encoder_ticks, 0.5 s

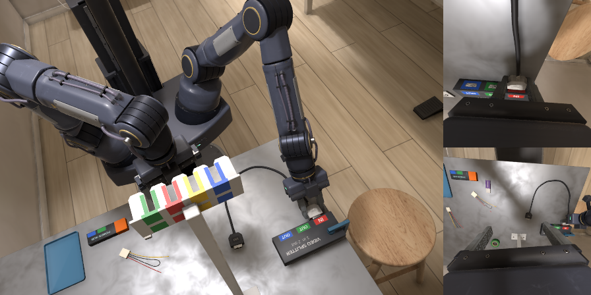R joints -35 26 -6 79 -15 86 33, 440 -58 303, 0 0 -100, 0 100 0, 110. L joints 3 41 -5 103 -52 9 30, 567 230 21, 48 -8 -88, 16 99 0, 39. Torso joints 430. Camera 861 -69 961, -55 17 -82, 50 85 -16
1644,2339,1984,2945,1879,3029,2419,110,2085,2516,1995,3222,1453,2151,2387,39,430

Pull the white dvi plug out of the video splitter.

1642,2337,1985,2948,1879,3029,2421,110,2044,2508,1936,3249,1447,2102,2415,29,430
